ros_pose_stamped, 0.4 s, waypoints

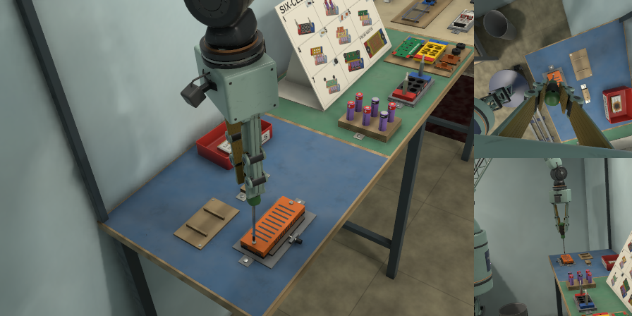R 604 110 199, -1 -3 -100, 89 -46 0, 30. Base. Camera 186 601 771, 52 -58 -63, -78 -61 -8
pose: {position: {x: 0.6043, y: 0.1101, z: 0.1992}, orientation: {x: 0.855, y: 0.519, z: -0.014, w: 0.009}}
gripper: {position: 0.0300}
base: {forward: 0.0000, left: 0.0000, turn_left: 0.000}

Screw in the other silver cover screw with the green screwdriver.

pose: {position: {x: 0.6080, y: 0.1089, z: 0.2001}, orientation: {x: 0.635, y: 0.772, z: -0.014, w: 0.007}}
gripper: {position: 0.0000}
base: {forward: 0.0000, left: -0.0001, turn_left: 0.000}
